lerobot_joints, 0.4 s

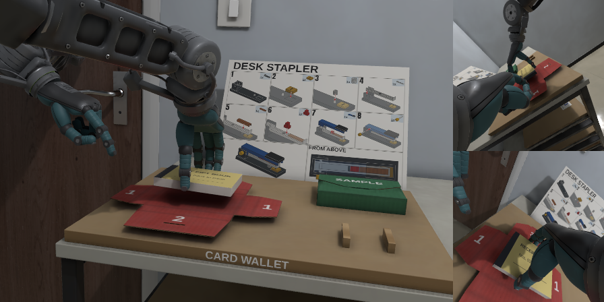R joints 4 53 -52 121 53 -46 -33, 279 -111 76, 0 0 -100, 17 99 0, 85, tips 15 -3 125, 21 97 125, 4 97 125, -12 97 122. L joints -28 19 -82 112 -72 -76 78, 72 -65 92, 20 -4 -98, -96 17 -21, 0, tips 33 -78 94, 29 -110 121, 5 -40 63, -10 -38 59. Torso joints 562. Base. Camera 362 -854 276, -4 98 -21, 100 5 4
{"right_j1.pos": 4.2, "right_j2.pos": 52.8, "right_j3.pos": -52.1, "right_j4.pos": 121.3, "right_j5.pos": 52.9, "right_j6.pos": -46.4, "right_j7.pos": -32.8, "right_grip.pos": 89, "right_thumb_x.pos": 15.4, "right_thumb_y.pos": -3.0, "right_thumb_z.pos": 124.7, "right_index_x.pos": 21.2, "right_index_y.pos": 96.7, "right_index_z.pos": 125.5, "right_middle_x.pos": 3.9, "right_middle_y.pos": 97.4, "right_middle_z.pos": 125.4, "right_ring_x.pos": -12.3, "right_ring_y.pos": 97.2, "right_ring_z.pos": 121.8, "left_j1.pos": -27.6, "left_j2.pos": 19.0, "left_j3.pos": -81.8, "left_j4.pos": 112.2, "left_j5.pos": -72.1, "left_j6.pos": -75.7, "left_j7.pos": 78.3, "left_grip.pos": 0, "left_thumb_x.pos": 32.9, "left_thumb_y.pos": -78.3, "left_thumb_z.pos": 94.3, "left_index_x.pos": 29.0, "left_index_y.pos": -109.8, "left_index_z.pos": 121.3, "left_middle_x.pos": 5.2, "left_middle_y.pos": -40.3, "left_middle_z.pos": 63.5, "left_ring_x.pos": -10.1, "left_ring_y.pos": -37.5, "left_ring_z.pos": 59.0, "t1.pos": 561.8, "forward.pos": 0.0, "left.pos": 0.0, "turn_left.pos": 0.0}

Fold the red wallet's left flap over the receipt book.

{"right_j1.pos": 3.9, "right_j2.pos": 52.4, "right_j3.pos": -52.5, "right_j4.pos": 120.4, "right_j5.pos": 52.7, "right_j6.pos": -45.8, "right_j7.pos": -33.3, "right_grip.pos": 73, "right_thumb_x.pos": 15.3, "right_thumb_y.pos": 18.1, "right_thumb_z.pos": 126.0, "right_index_x.pos": 21.1, "right_index_y.pos": 84.7, "right_index_z.pos": 126.7, "right_middle_x.pos": 3.9, "right_middle_y.pos": 91.4, "right_middle_z.pos": 125.4, "right_ring_x.pos": -12.6, "right_ring_y.pos": 92.6, "right_ring_z.pos": 122.0, "left_j1.pos": -27.6, "left_j2.pos": 19.0, "left_j3.pos": -81.8, "left_j4.pos": 112.2, "left_j5.pos": -72.1, "left_j6.pos": -75.7, "left_j7.pos": 78.3, "left_grip.pos": 0, "left_thumb_x.pos": 32.5, "left_thumb_y.pos": -78.9, "left_thumb_z.pos": 94.5, "left_index_x.pos": 28.9, "left_index_y.pos": -110.6, "left_index_z.pos": 121.4, "left_middle_x.pos": 5.2, "left_middle_y.pos": -40.3, "left_middle_z.pos": 63.4, "left_ring_x.pos": -10.2, "left_ring_y.pos": -37.6, "left_ring_z.pos": 58.9, "t1.pos": 561.9, "forward.pos": -0.1, "left.pos": 0.0, "turn_left.pos": 0.0}
